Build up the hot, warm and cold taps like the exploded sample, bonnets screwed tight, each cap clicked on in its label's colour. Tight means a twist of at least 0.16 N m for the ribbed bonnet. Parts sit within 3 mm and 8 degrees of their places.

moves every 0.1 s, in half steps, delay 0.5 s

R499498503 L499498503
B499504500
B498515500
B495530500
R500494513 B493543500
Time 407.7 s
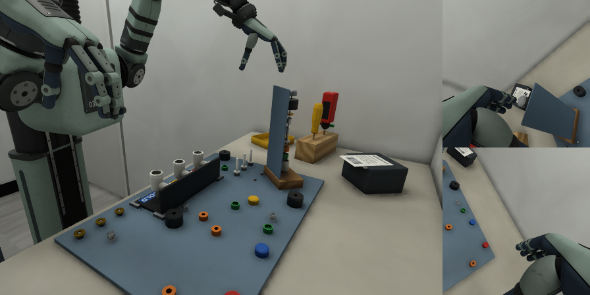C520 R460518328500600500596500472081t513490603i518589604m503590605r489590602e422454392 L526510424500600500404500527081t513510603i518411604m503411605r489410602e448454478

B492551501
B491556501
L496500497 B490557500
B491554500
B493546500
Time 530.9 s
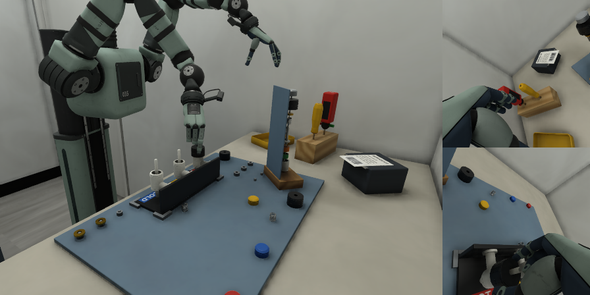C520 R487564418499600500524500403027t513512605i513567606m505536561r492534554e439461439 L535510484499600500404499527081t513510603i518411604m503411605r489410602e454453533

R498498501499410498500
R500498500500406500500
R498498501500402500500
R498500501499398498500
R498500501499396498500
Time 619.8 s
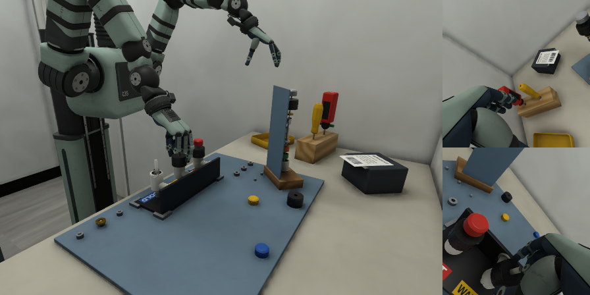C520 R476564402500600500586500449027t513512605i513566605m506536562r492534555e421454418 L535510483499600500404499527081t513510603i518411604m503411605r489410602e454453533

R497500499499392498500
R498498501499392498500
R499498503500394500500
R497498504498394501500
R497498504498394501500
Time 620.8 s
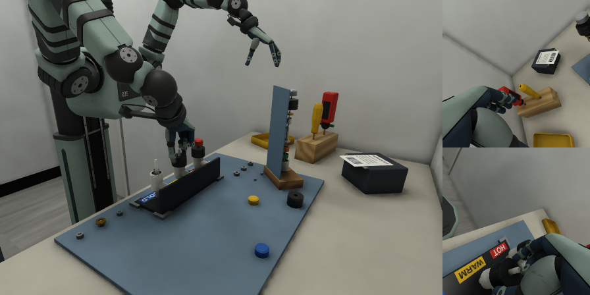C520 R476564401500600499522500598027t513512605i513566605m506536562r492534555e420468391 L535510483500600500404499527081t513510603i518411604m503411605r489410602e454453533

hold
hold
hold
R501500502t500503500i500497500
R499502503t500505500i500495500
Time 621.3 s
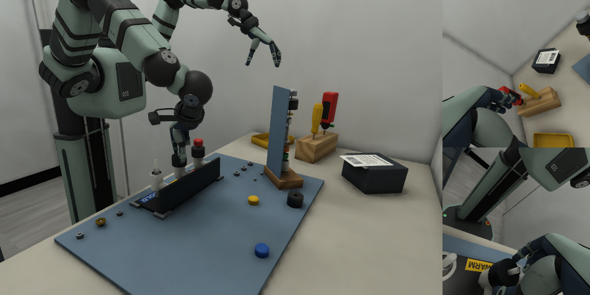C520 R476564402500600501461499592027t513512605i513566605m506536562r492534555e435473398 L535510483500600500404499527081t513510603i518411604m503411605r489410602e453453533

Rt500505500
Rt500502500i500499500
Rt500505499i500495499m500500499r500500499
Rt501507499i501494499m500500497r500500497
Rt501508499i501493499
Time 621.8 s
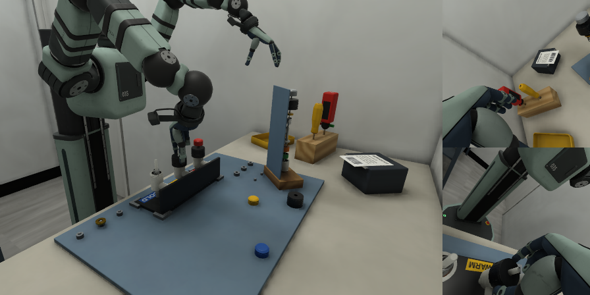C520 R476564402500600500462499592025t513513605i513565605m506536562r492534555e435473398 L535510483499600500404499527081t513510603i518411604m503411605r489410602e454453533

R498498501497506499500m500500497
R498498501499544498500i500494499m500500497r500500498
R497498504500586500500r500500498
R496498502500606500500m500500497r500500498
R496498502500608500500
R499498503502606499500m500501498r500501498
R500498504500608500500
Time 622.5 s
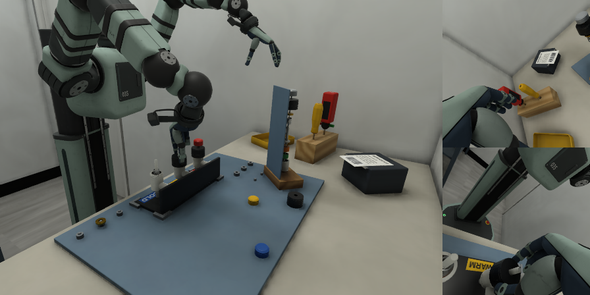C520 R476565402500600500463500593019t512517604i513561605m506536559r492534552e435473398 L535510483499600500404499527081t513510603i518411604m503411605r489410602e454453533

R499498503500608500500
R499498503500608500500
R499498503500608500500
R499498503498608501500
R499498503498600501500
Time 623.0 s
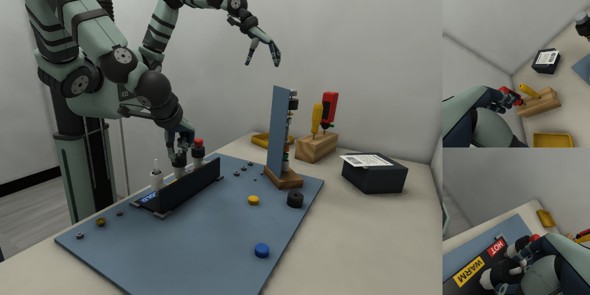C520 R476565401500600500552500585020t512517604i513561605m506537555r492534550e416467391 L535510483499600500404499527081t513510603i518411604m503411605r489410602e454453533

R499500503498592501500
R499500503498588501500
R499498503500586500500
R499498503500588500500
R499500503500598500500e554522596
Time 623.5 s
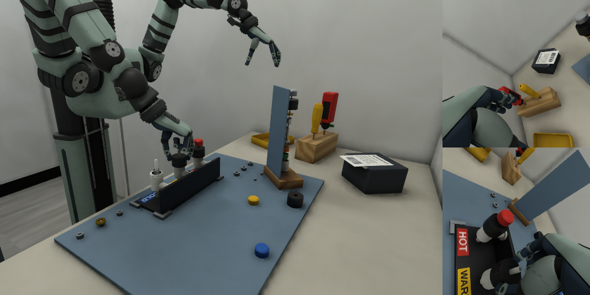C520 R476564401500600500600500490020t512517604i513561605m506537554r492535549e414455406 L535510483500600500404499527081t513510603i518411604m503411605r489410602e454453533

R499500503500606500500e547528553
R499500503500610500500e547530511
R498498501500602500500e546532489
R499498503500564500500
R499498503500524500500
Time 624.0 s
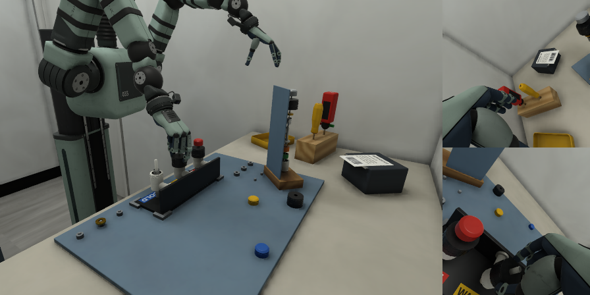C520 R476564401500600500561500420020t512517604i513562605m506537554r492535549e430455438 L535510483499600500404499527081t513510603i518411604m503411605r489410602e454453533

hold
hold
Rt503509498i501491498r500501500
R498500501500502500500t504515497i502484497
R498498501500508500500t504520495i503480495r500501499
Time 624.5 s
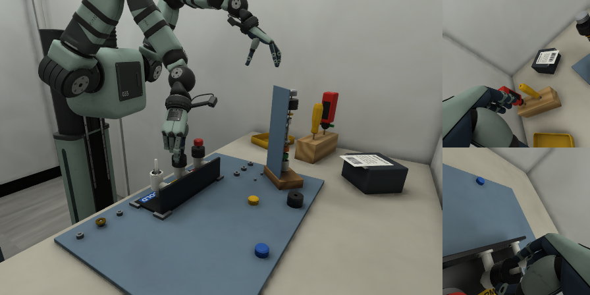C520 R476565401500600500487500401020t512517604i513562605m506537554r492535549e438461439 L535510483499600500404499527081t513510603i518411604m503411605r489410602e454453533

R498498501500516500500m500500499
R498500501500550500500t503521494i502479494
R500498500502584499500
R500498500502600499500r500500499
R498500501500598500500
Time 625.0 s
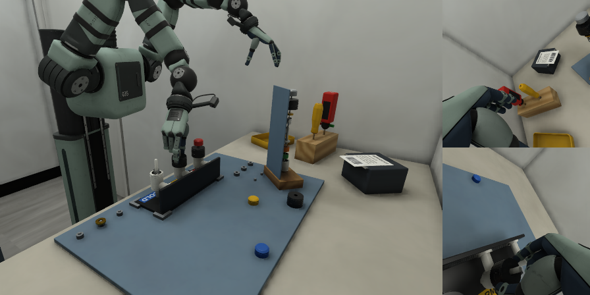C520 R476565401500600500485500401019t512518604i513561605m506537554r492536548e438461439 L535510483499600500404499527081t513510603i518411604m503411605r489410602e454453533

R496498502500562500500
hold
R497498504
hold
R499498503501502502500
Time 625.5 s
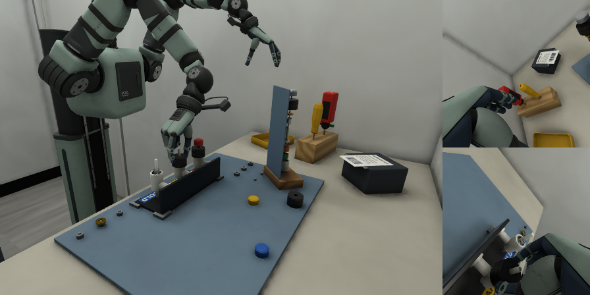C520 R476565401500600500435500424018t513518604i512561605m506537553r492536547e445467435 L535510483499600500404499527081t513510603i518411604m503411605r489410602e454453533

R499498503501510502500
R497498504500518500500
hold
R497498504502506499500t507521495m500501499
hold
